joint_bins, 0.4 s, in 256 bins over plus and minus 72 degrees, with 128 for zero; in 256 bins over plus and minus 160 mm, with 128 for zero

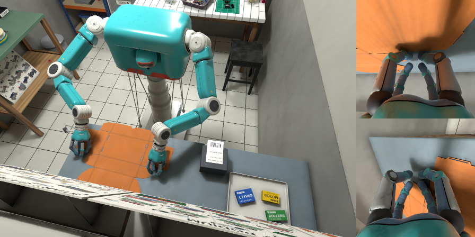R joints 58 39 -61 88 27 -63 -71, 639 -183 799, 71 3 -71, -53 69 -50, 19, tips 0 -17 123, 16 0 123, 0 15 123, -17 0 123. L joints 47 30 -34 86 27 -77 -6, 629 212 798, 58 -2 -81, -54 73 -41, 19, tips 0 15 122, 16 0 123, 0 -17 123, -17 0 123. Torso joints 376. Base. Camera 903 414 1747, -52 -16 -84, -26 96 -2

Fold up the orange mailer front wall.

128 132 127 129 134 136 118 44 128 128 128 128 128 128 128 129 129 128 128 128 120 128 127 147 118 113 145 45 128 129 128 128 128 128 128 128 128 128 128 128 128 128 128 128
